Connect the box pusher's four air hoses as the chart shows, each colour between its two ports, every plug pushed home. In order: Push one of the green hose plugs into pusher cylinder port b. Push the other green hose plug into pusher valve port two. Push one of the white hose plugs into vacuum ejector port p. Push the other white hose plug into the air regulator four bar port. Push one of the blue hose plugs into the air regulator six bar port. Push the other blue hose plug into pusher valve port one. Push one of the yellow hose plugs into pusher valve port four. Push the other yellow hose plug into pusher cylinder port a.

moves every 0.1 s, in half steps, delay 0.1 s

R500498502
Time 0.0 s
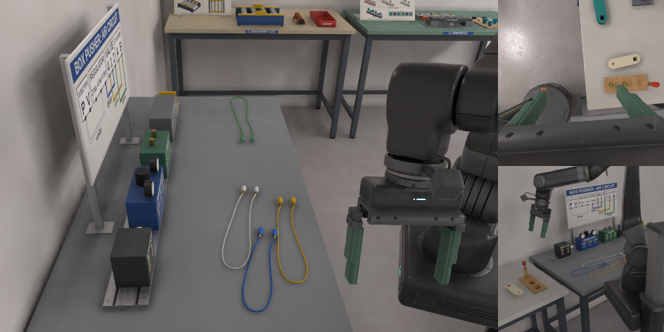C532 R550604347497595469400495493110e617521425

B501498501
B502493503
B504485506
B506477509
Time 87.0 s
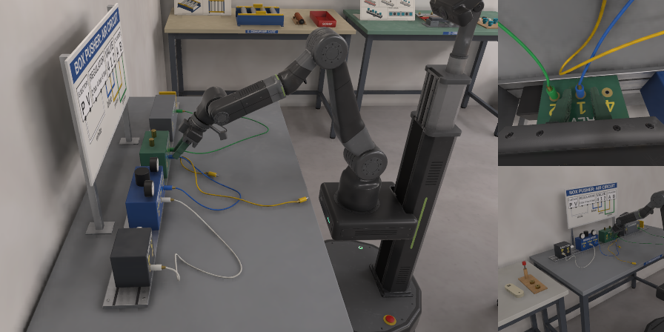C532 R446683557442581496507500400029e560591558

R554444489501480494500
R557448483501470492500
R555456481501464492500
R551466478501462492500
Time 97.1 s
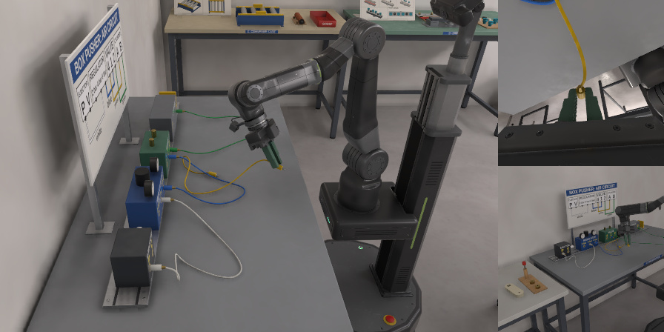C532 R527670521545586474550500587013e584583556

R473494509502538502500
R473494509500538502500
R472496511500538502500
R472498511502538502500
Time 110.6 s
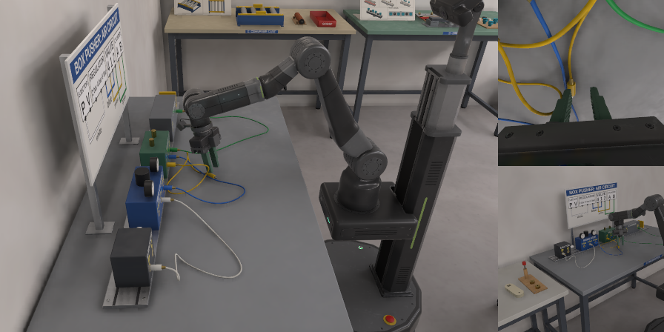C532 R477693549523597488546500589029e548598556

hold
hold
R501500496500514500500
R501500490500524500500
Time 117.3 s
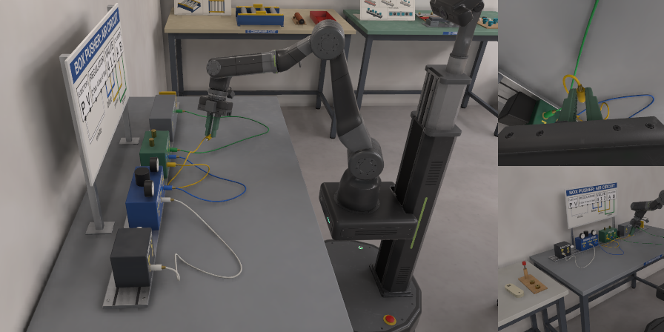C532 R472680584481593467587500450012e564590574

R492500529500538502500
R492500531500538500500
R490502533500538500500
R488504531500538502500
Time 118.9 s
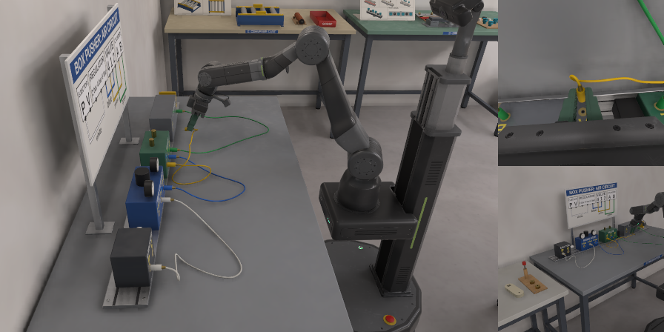C532 R450686608461592497507500400012e553596577

hold
hold
hold
hold
R492496499
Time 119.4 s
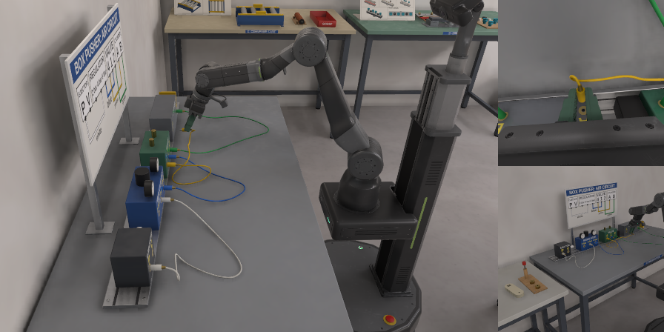C532 R448686608460592497507500400012e551596577

R482494498
R480496497
R480496497
R482496498
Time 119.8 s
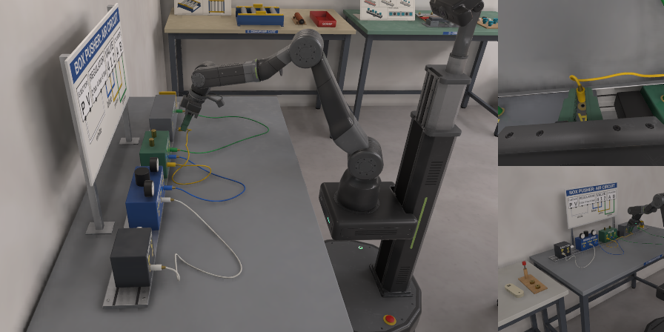C532 R445686607460592497507500400012e549598578

R484498498
R484500498
R482498498
R480498497
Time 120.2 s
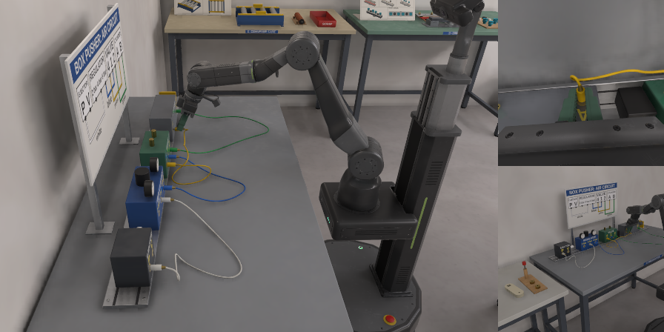C532 R441686607461592497507500400012e546600578

R478498497
R478500497
R486498498
hold
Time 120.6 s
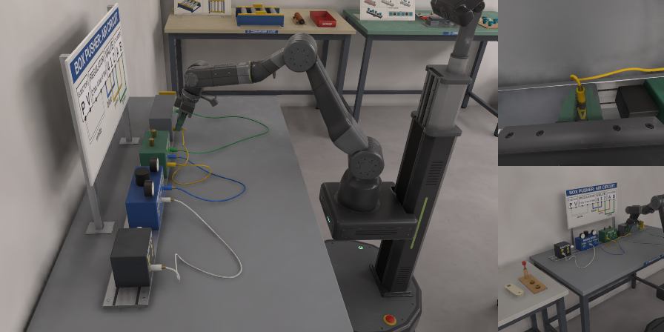C532 R440686607462593497507499400012e544601578

hold
R496498499
R502498500
R504498501
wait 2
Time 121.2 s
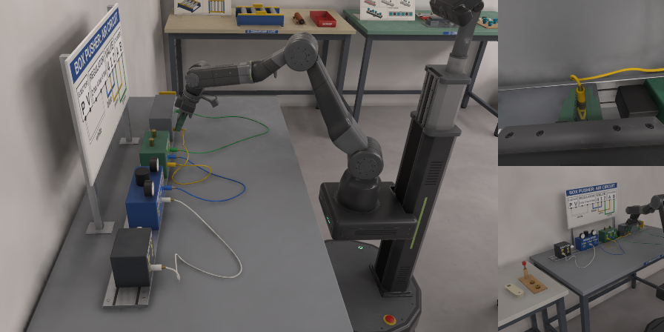C532 R440686607460592497507500400012e545600578

R502498498500500500517
hold
hold
hold
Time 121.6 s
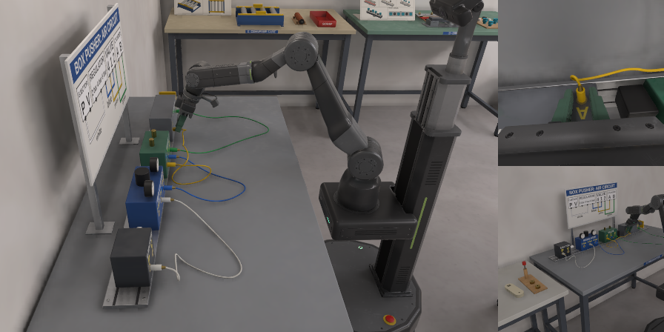C532 R440686607461592497507500400029e545600578

R506492501
R510486499
R520474501
R530460502
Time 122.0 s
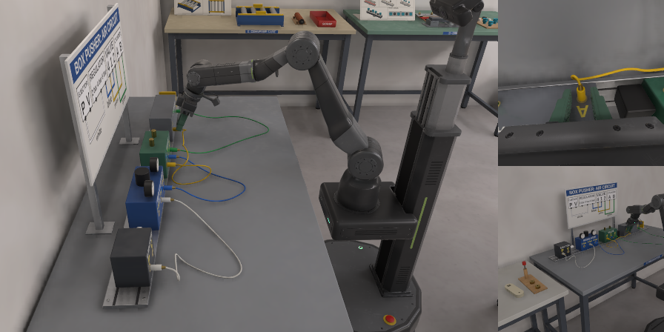C532 R442684607460592497507500400029e546600578

R544446504500500498540
R556436503500500498540
R566432502501500496540
R572432503501500496540
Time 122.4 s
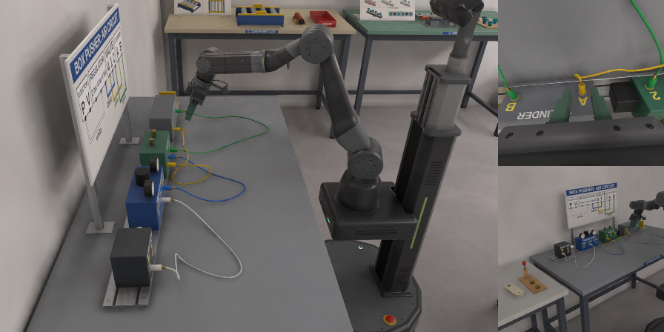C532 R452672608461592497507500400029e556594577

R570436505501500496540
R564444504501500496540
R554454503501500494540
R546464502501500496540
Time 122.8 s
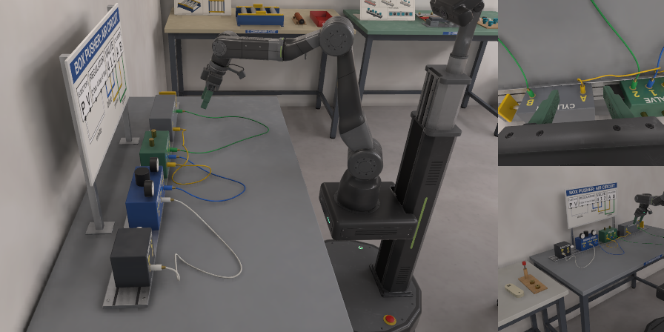C532 R467658609464593498506500400073e572586574

R536472503500500498537
R526480501500500498500
R514488500
R506494499
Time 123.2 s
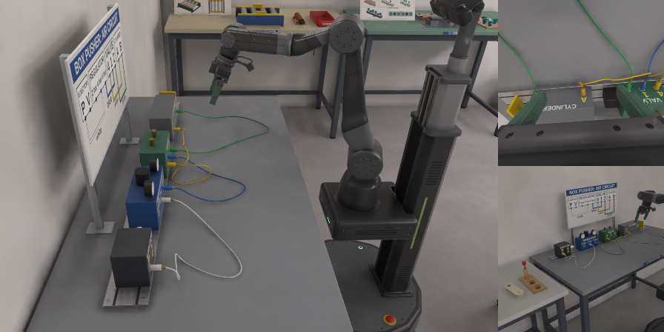C532 R473654609466594498506500400110e577585574

hold
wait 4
R500500498
hold
hold
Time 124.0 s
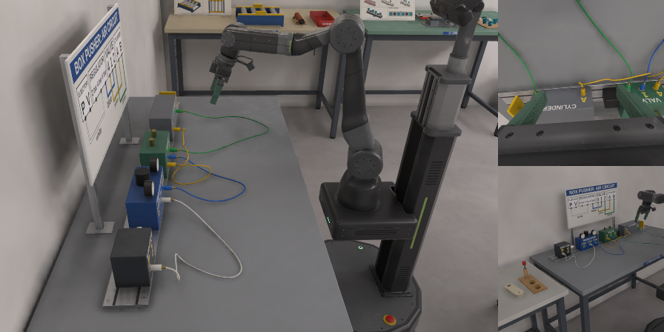C532 R473653609466594498506500400110e577585574

hold
hold
hold
hold
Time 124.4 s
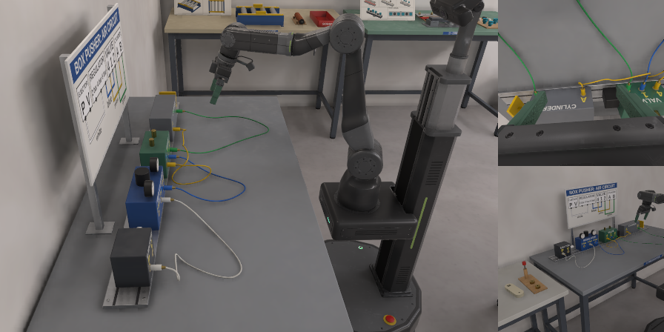C532 R473654609466594498506500400110e577585574

hold
hold
hold
hold
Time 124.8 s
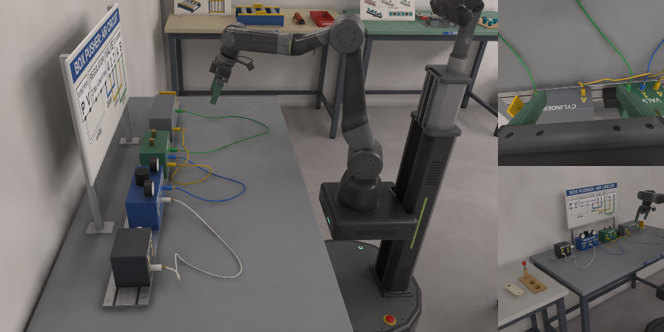C532 R473653609466594498506500400110e577585574

done
